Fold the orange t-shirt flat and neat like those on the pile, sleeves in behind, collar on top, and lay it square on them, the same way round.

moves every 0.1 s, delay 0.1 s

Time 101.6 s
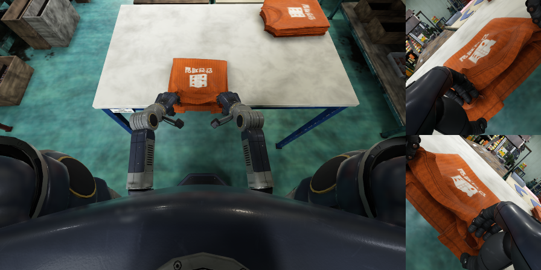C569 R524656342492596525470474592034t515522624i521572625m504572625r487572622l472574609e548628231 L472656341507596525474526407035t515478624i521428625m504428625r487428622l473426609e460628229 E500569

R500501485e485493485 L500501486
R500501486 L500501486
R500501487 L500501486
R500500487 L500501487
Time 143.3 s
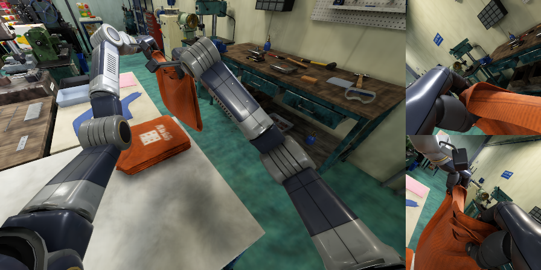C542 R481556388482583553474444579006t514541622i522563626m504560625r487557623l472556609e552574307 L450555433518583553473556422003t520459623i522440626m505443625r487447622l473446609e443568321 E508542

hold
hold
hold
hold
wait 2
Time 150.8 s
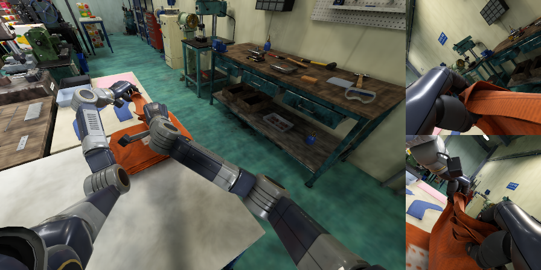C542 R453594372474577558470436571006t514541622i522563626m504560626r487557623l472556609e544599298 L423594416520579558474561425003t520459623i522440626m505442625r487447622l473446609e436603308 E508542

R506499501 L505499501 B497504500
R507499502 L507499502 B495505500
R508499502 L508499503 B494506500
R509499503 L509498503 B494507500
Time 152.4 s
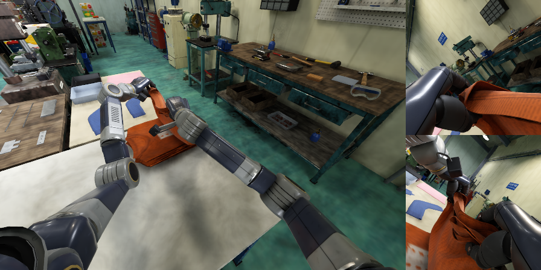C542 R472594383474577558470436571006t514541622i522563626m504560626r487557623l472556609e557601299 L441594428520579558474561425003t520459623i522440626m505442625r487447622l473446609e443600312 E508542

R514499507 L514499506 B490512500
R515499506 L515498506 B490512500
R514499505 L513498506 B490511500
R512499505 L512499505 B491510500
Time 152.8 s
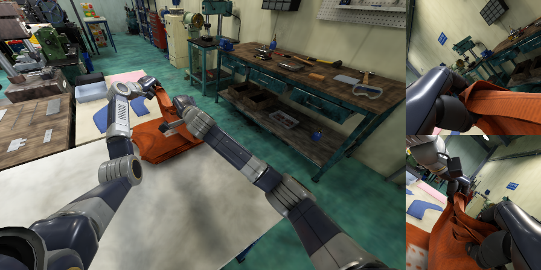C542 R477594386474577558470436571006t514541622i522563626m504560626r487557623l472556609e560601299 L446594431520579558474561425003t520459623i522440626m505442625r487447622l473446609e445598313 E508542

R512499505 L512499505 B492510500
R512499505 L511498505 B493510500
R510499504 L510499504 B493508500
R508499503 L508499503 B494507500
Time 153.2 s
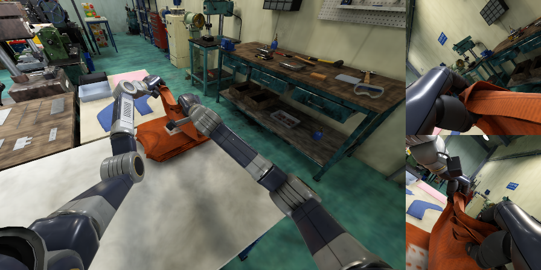C542 R482594389474577558470436571006t514541622i522563626m504560626r487557623l472556609e563600299 L451594434520579558474561425003t520459623i522440626m505442625r487447622l473446609e447595315 E508542

R508498502 L508498502 B495506500
R507498501 L507498502 B496505499
R505499501 L506499501 B497504500
R504499500 L505499500 B498503500
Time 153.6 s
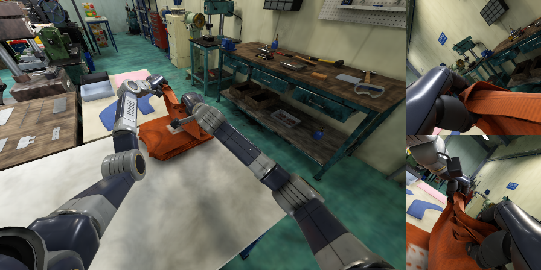C542 R485594391474577558470436571006t514541622i522563626m504560626r487557623l472556609e565600299 L454594436520579558474561425003t520459623i522440626m505442625r487447622l473446609e448594315 E508542

R503499500 B498502500
hold
hold
hold
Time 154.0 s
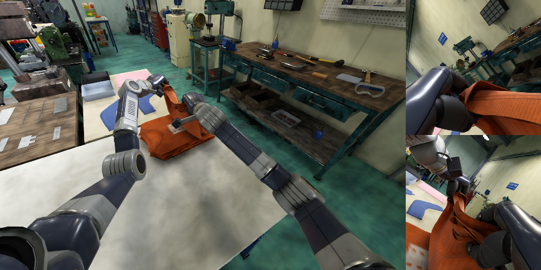C542 R485594392474577558470436571006t514541622i522563626m504560626r487557623l472556609e565600299 L455594436520579558474561425003t520459623i522440626m505442625r487447622l473446609e449594315 E508542

L501499499
hold
hold
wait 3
R499502498 L500502497
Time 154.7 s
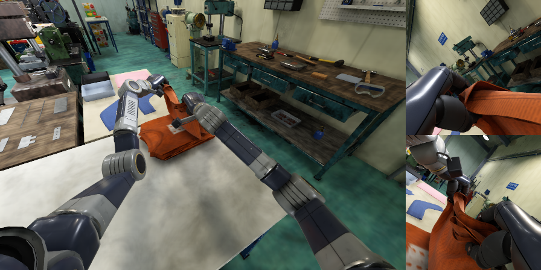C542 R485594392474577558470436571006t514541622i522563626m504560626r487557623l472556609e565600299 L455594436520579558474561425003t520459623i522440626m505442625r487447622l473446609e448593315 E508542

R497505496501500500500 L498505496
R496507495 L495508495501500500500
R494509494501499500500 L494509495
R493512494502499501500 L493511494501500500500
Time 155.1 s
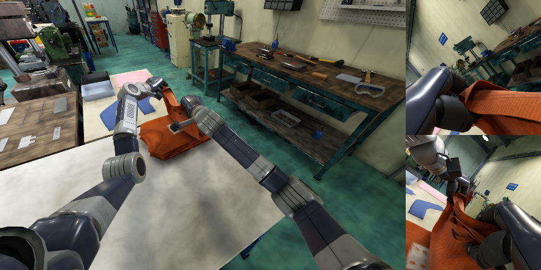C542 R484596391475577559470436571006t514541622i522563626m504560626r487557623l472556609e564602298 L453596435520579558474562426003t520459623i522440626m505442625r487447622l473446609e448596314 E508542

R492514493502499501500 L492512493
R491515492 L491515492501500500500
R490516491501499501500 L490516492
R489517491502498501500 L488517492501499499500
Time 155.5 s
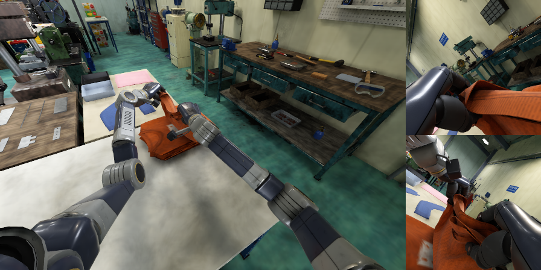C542 R479603388473575560469434569005t514541622i522563626m504560626r487557623l472556609e562606295 L449603432520578559474563426003t520459623i522440626m505442625r487447622l473446609e447600312 E508542

R489518491 L488517491
R489518490501499501500 L489518490501500500500
R488518489502498501500 L488518490
R488518489 L487518490501500500500
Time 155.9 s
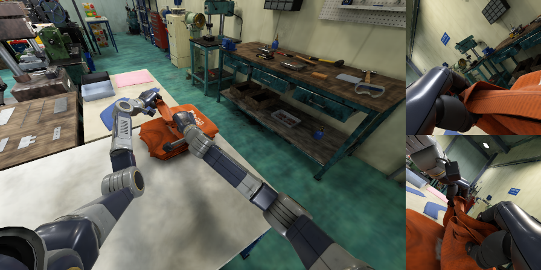C542 R474611384471574561468432566005t514541622i522563626m504560626r487557623l472556609e559612291 L444611429521577560475564427003t520459623i522440626m505442625r487447622l473446609e446606308 E508542

R487518490501499501500 L487517490
R488517490502499501500 L488517490
R489516490 L488515491
R489515490501499501500e494505494 L489514491
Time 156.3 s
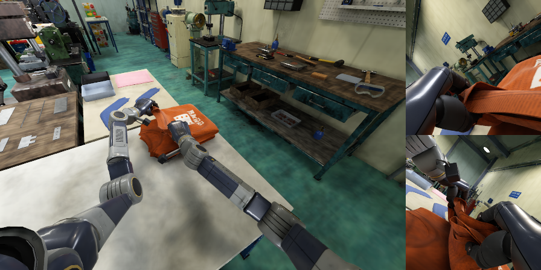C542 R468620381469572562468431564005t514541622i522563626m504560626r487557623l472556609e556617286 L438620425521577561475564427003t520459623i522440626m505442625r487447622l473446609e445610305 E508542

R489513491e495504495 L490513491
R491512491501499500500 L491512492
R492510492 L491510492
R493509493501499501500 L492508493
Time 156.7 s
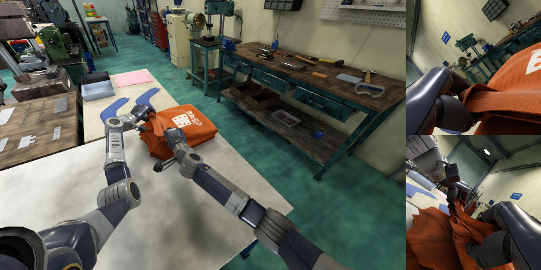C542 R464626377468571562467430563005t514541622i522563626m504560626r487557623l472556609e553619284 L433625422521577561475564427003t520459623i522440626m505442625r487447622l473446609e443613302 E508542

R494507493 L494507494
R496505494 L495505495
R496503495 L496503496
L498501497
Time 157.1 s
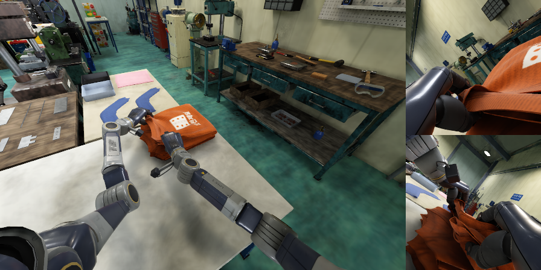C542 R461629375467571563467429562005t515541622i522563626m504560626r487557623l472556609e551621281 L430629419521577561475564427003t520459623i522440626m505442625r487447622l473446609e442614301 E508542

R500500499
R501500499
hold
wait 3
R500499498 L500499499501500500500
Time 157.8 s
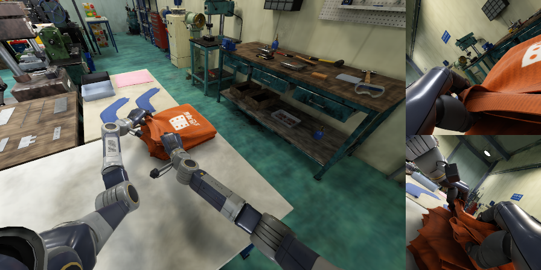C542 R460629375467571563467429562005t515541622i522563626m504560626r487557623l472556609e550621281 L430629419521577561475564427003t520459623i522440626m505442625r487447622l473446609e442615301 E508542

R499499498 L498499498
R497500498 L497500498501500500500
R496500498501500500500 L496500498502500499500
R496500497 L496500498
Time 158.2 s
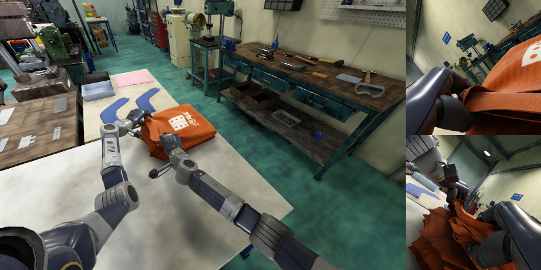C542 R459630375467571563467429562005t515541622i522563626m504560626r487557623l472556609e549621281 L428629419521576562475565428003t520459623i522440626m505442625r487447622l473446609e442615301 E508542

R496500497501500501500 L496500497501500500500
R497500498 L497500498501500500500
R498500498 L498500498
L499499498
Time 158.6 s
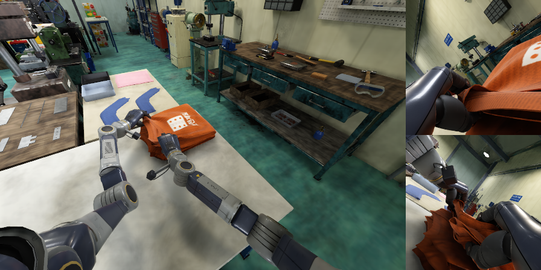C542 R457630374467570563467428562005t515541622i522563626m504560626r487557623l472556609e548622280 L427630419522575563476567430003t520459623i522440626m505442625r487447622l473446609e441615301 E508542

hold
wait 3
R500499499t503519492i498483494m500492497r500498499l500501500 Lt498479490i498516494m500507497r500499500l499499500
R500498499t502505497i499493497m500499498r500504499l500507500 L501498500t497494497i499506497m499499499r500492500l499492501
Rt501489501i499503499m500507499r501507499l500510500 L501498501t495511501i499494499m499490500r501489500l500489500
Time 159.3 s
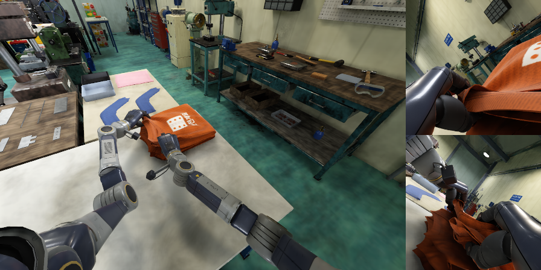C542 R457630374467570564468428562005t515541622i522563626m504560626r487557623l472556609e547621281 L426630418522574563476567430003t520459623i521440626m505442625r487447622l473446609e441615300 E508542

R500497500t501483502i500507499m500510499r501511499l500512500 L501497501t496517502i500490500m500488500r501484500l500486500
R500497501t500482502i500508500m500510500r501509499 L502496501t496518501i500489500m500489500r500490499l501491499
R500497501m500505500r500507500l500507500 L502496501m500495500r500493499l500492500
R500497500t500496500i500502500 L502497501t499506500i500498500l500495500
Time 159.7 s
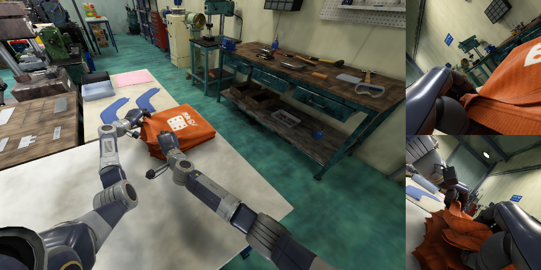C542 R457629375466570564468428562030t515525624i521570625m504571625r488568621l472569609e547621281 L427629419522574563476567430030t515475624i521430626m504430625r488431622l472431609e441614301 E508542

R500498500t500498501m500499501 L502497501
R500498501t500499501i500499500 L502497501i500501500
R500497501t500500501m500501500r500498500l500498500 L502497500
R501498499t500506499i500497500m500499499r500495500l500495500 L500497499t500498500
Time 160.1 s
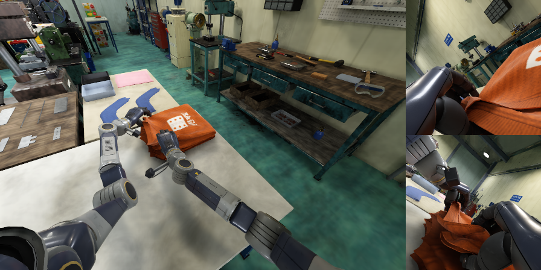C542 R456629375466570563468428562033t515522625i521571625m504571626r488571622l472572609e547620282 L427628420522575563476567430035t515479624i521429626m504429625r488429621l472427610e441613302 E508542

R502498497t500508499 L499498497
R504499495t500505499 L498498496
R504499494t500501500r500498500l501498500 L497499495
R504499494t500495500i500502500r500505500l501505500 L496499494
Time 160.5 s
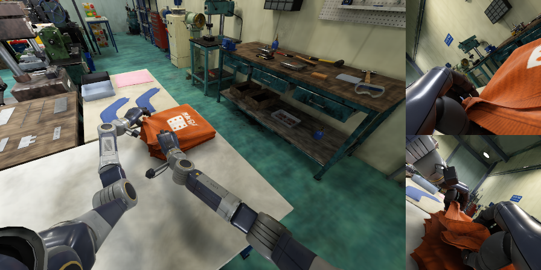C542 R457628374466570564468428562025t515529624i521568625m504570625r488566622l472568609e547621281 L426628420522574563476567430033t515477624i521430625m504429625r488429621l472427610e441613302 E508542

R505499493 L495499494
R506499492 L494498493
R506499491 L494498492
R506499490 L493498492
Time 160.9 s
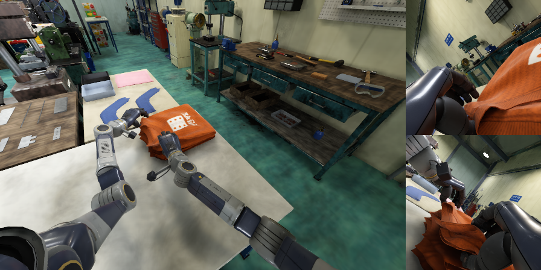C542 R459628372466570564468428562031t515524624i521570625m504570625r488571622l473572610e549623279 L423628417522574563476567430033t515477624i521430625m504429625r488429621l472427610e440614301 E508542

R507498489 L492498491
R508498489 L491499490
R509499488 L491499490
R511498488 L490497489
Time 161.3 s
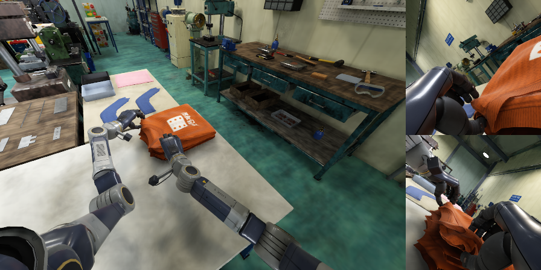C542 R462628367467570564468428562031t515524624i521570625m504570625r488571622l473573609e552625276 L419628414522575563476567430033t515477624i521430625m504429625r488429621l472427610e439616299 E508542

R512498489 L489497489
R514498489 L489496488
R515497489 L489496488
R516496489 L489496487
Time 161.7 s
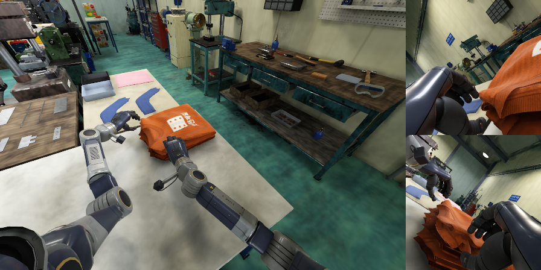C542 R467627363466570564468428562031t515524624i521570625m504570625r488571622l473573609e557628272 L414627409522574563476567430033t515477624i521430625m504429625r488429621l472427610e437617297 E508542

R517495489499499499500 L489495486500501500500
R518493490498498499500 L490493486499502500500
R520492492498498499500e518499499 L490492486498503501500
R521491493497499498500 L491491485498503501500
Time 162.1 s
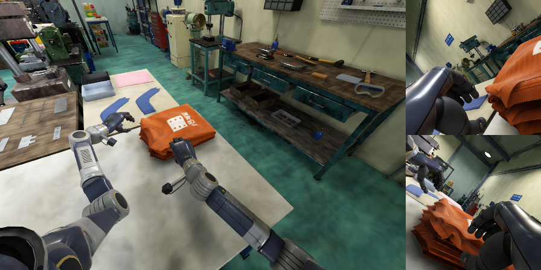C542 R475625359466571562466430562031t515524624i521570625m504570625r488571622l473573609e562631268 L409625403523575562474566429033t515477624i521430625m504429625r488429621l472427610e435618295 E508542

R521490494497499498500 L493490485498503501500
R520490495497498499500 L494490485498503501500
R520490496497498499500 L495489486498502501500
R518491496498499499500 L496490487498502501500
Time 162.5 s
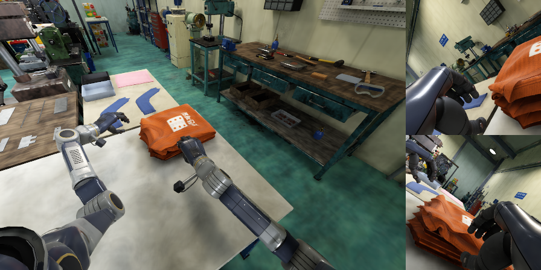C542 R484621357466574558463433564031t515524624i521570625m504570625r488571622l473573609e570630267 L406621397524577559470563429033t515477624i521430625m504429625r488429621l472427610e432618294 E508542

R516492496498499499500 L497492489
R513494497 L496493491500501500500
R510494498499499499500 L497495492499501500500
R506496498 L499496495
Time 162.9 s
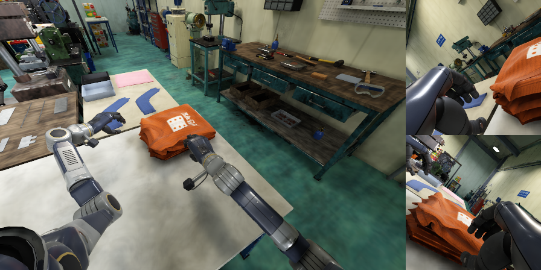C542 R490618355467576555461435565031t515524624i521570625m504570625r488571622l473573609e575629267 L404618393525578557468562428033t515477624i521430625m504429625r488429621l472427610e430618293 E508542

L501497498
hold
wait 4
R500500500 L501499499
hold
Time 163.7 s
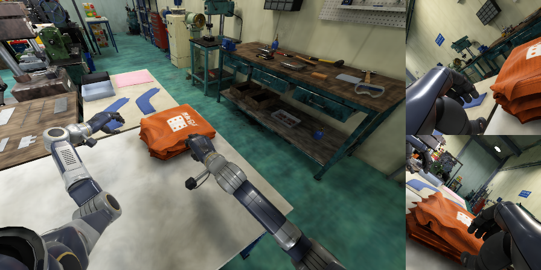C542 R491618355467577555460436566031t515524624i521570625m504570625r488571622l473573609e576629268 L404618392525579556468561428033t515477624i521430625m504429625r488429621l472427610e430618293 E508542

hold
hold
Rt504501501i500505501m500501501
Rt527514498i501524500m500512503r499505501l499501500
Rt547534486i503549491m500543502r498525502l496511499
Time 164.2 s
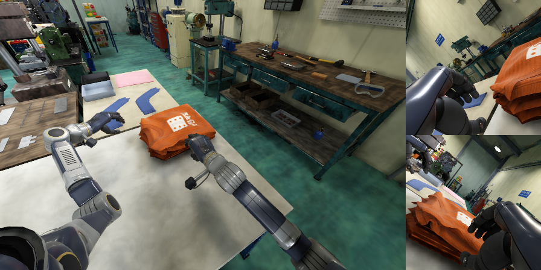C542 R491618356467577555460436566032t517524624i521573626m504571625r488571622l473573609e576628268 L404618392525579556468561428033t515477624i521430625m504429625r488429621l472427610e430618293 E508542

Rt548553469i504557479m500564490r497546496l492524495
Rt523561457i504548473m501563479r496557483l490540483
Rt493552461r497544479l492535481
Rt487529477r498525484l496523484
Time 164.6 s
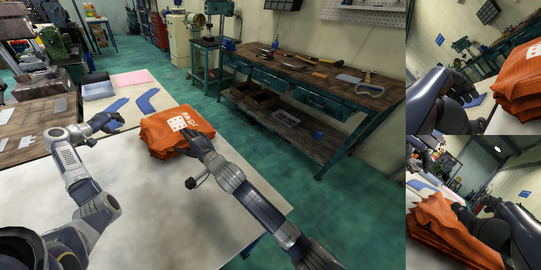C542 R491618355467577555460436566040t571583589i526636604m504640614r484624614l464605600e576628268 L404618392525579556468561428033t515477624i521430625m504429625r488429621l472427610e430618293 E508542

Rt493511490i501504495m500509491r500510492l498511491
Rt495504497r500507493l499506494
Lt505498500i500496500
Rt496502501l499502497 Lt529484498i501477500m500487503r499495501l500499500
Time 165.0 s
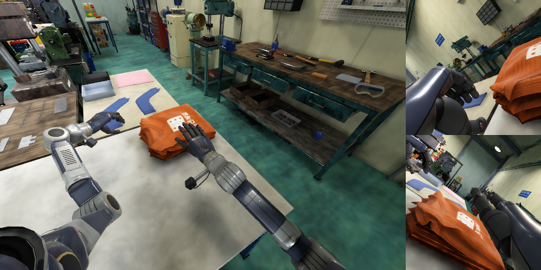C542 R491618355467577555460436566029t558603573i527643597m504652603r483642600l461622587e576629268 L404618392525579556468561428033t515477624i521430625m504429625r488429621l472427610e430618293 E508542

Rl499502497 Lt548464485i503454492m500461502r498477502l497489499
Rr500501499l499502497 Lt547446469i505438476m500432487r497454496l493476495
Rt501500500i500500501 Lt521439456m501436477r496442484l490461484
Rt499500500 Lt495450462m501463481r497455480l492466482
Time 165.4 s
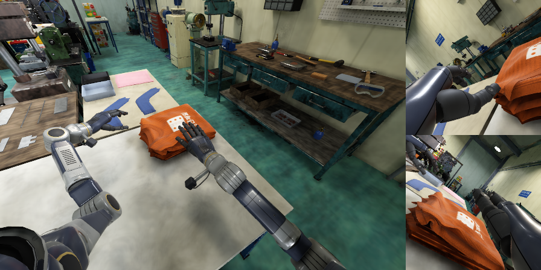C542 R491618355467577555460436566029t556604574i527643596m504653602r483645597l460621587e576629268 L404618392525579556468561428046t568436605i525374613m504376623r485395622l467411607e430618293 E508542

Rt499500500l500502498 Lt487471477i501492493m501483486r498475484l495478485
Rt500500501 Lt489489492i501494493m500493493r500490491
Rt499501500l500502497 Lt494497500m500494494r500493493l499493493
R499500500t499501500i500500499 L503499501t497499500r500495494l499495495
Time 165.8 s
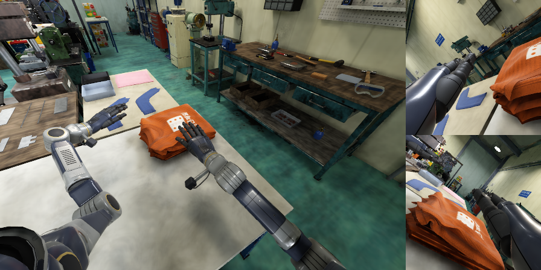C542 R491618355467577555460436566029t556604574i527643597m504653602r483645597l460622586e576628268 L404618392525579556468561428028t559398575i526359600m505350605r483360603l461382590e430618293 E508542

R495501502499500500500t501500500l499501498 L506501504500501500500t498499500i500499499
R490502505499499499500l499502498 L510502507499501501500
R486503507498499499500i500501500 L512503510498501501500
R483504508498498499500 L515505512498501501500
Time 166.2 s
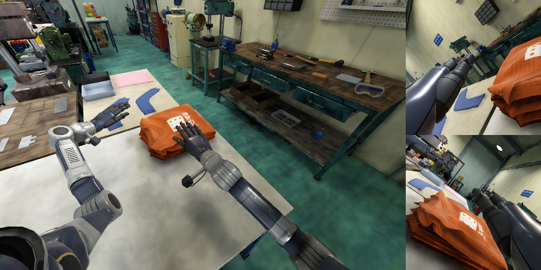C542 R487619357467578554459437566029t557604574i527643596m504653602r483645597l460622586e575627270 L407619395525580555467560428030t556396575i527357597m504347602r483355597l460377585e430617294 E508542

R481506509498498498500t499500500l500501498 L517506513498501502500
R479507510497498498500 L519507515497502502500
R478508511497497498500l500499500 L519508516497502502500
R478510512496497497500e489483523 L519510516497502502500
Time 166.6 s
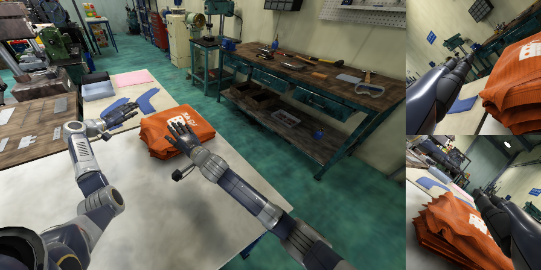C542 R478622362468581549455442568029t556604574i527644597m504653602r483645597l460624584e570623278 L414622402525582551464557426030t555396575i527357597m504347602r483355597l460377585e432615297 E508542

R479511511496497497500i500500499e488482522 L518511516496502502500
R481511510496497498500 L517511514496502502500
R483513508496497498500i500500499 L515512511497502502500
R487513506496497497500i499500500 L512513509497502503500
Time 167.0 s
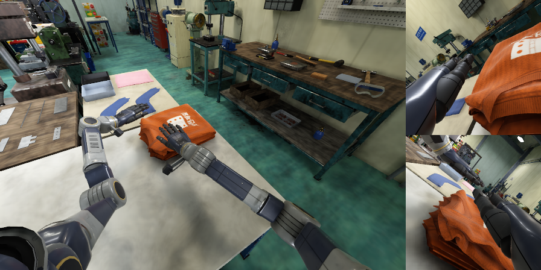C542 R469628367470586542449448569029t556604574i527644596m504653602r483645597l460622585e565616287 L421628408524586545460551424030t555396575i527357597m504347602r483355597l460377585e433611301 E508542

R492513504496497497500i500500501 L509513506496502503500
R496514502497497498500 L505513503497501502500
R499515500 L502514500
R501515498 L501514498500500500500
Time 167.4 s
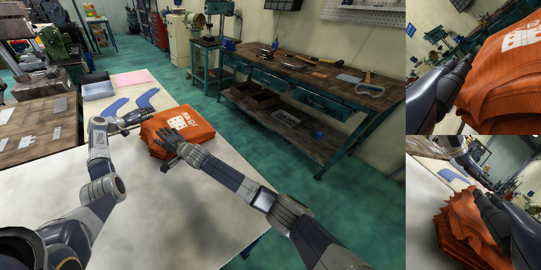C542 R465635368472589536444454569029t556604574i527644597m504653602r483645597l460622585e561612291 L424635411522589540457546422030t555396575i527357597m504347602r483355597l460377585e433608304 E508542

R501515498500500500500i500500499 L501514498
R501514499i500501499 L500513499
R501514499i500500499 L500513499
R501512499 L501511498
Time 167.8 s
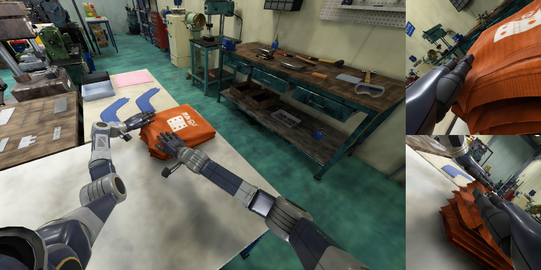C542 R465642368472589535444455569030t556604574i527644596m504653602r483645597l460622585e560614289 L424641411522589540457546422030t555396575i527357597m504347602r483355597l460377585e433608303 E508542

R501510499i500499501 L502509498
R501508498 L501507499
R501507498 L501505499
R501505499 L501503498
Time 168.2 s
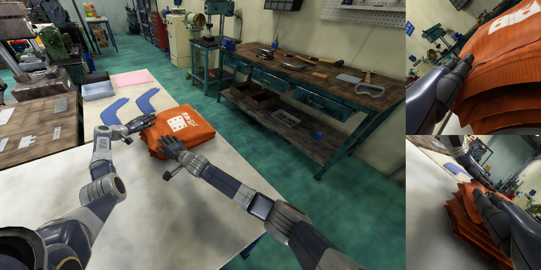C542 R465646368472589536444454569029t556604574i527644597m504653602r483645597l460622585e560616288 L424645411522589540457546422030t555396575i527357597m504346602r483355597l460377585e433608303 E508542

hold
hold
L501499499
R500497499r499499501 L501497499m500501501
R500493499 L501493499
